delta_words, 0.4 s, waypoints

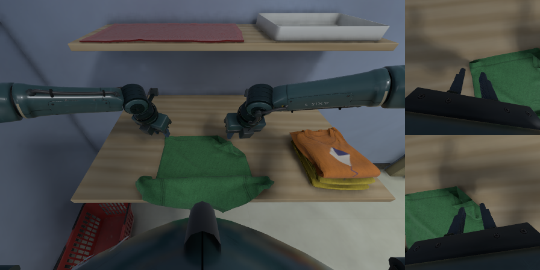R 118 401 399, -9 93 36, 99 5 12, 33. L -153 414 428, 11 92 37, 93 4 -37, 33. Base. Head 0 45. Camera 1259, 0 71 71, 100 0 0

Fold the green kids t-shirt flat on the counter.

R left 9 down 9 away 7 tipaway 3 ccw 6 tipright 3 L right 6 down 11 away 9 tipaway 1 ccw 9 tipright 3 B500500500
